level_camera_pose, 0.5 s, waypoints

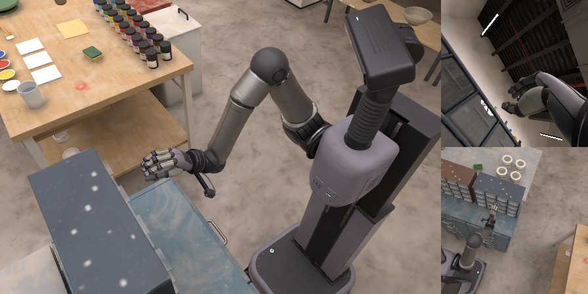R -166 645 462, -88 6 -47, 1 -99 -15, 19, tips 13 24 105, 18 55 105, 3 55 105, -10 56 102. Camera 1848, 0 76 65, 100 0 0
R459661365412506453501401485019t500500500i500500500m500500500r500500500

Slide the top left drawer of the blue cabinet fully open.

R483670325427524436482403484019i500499500
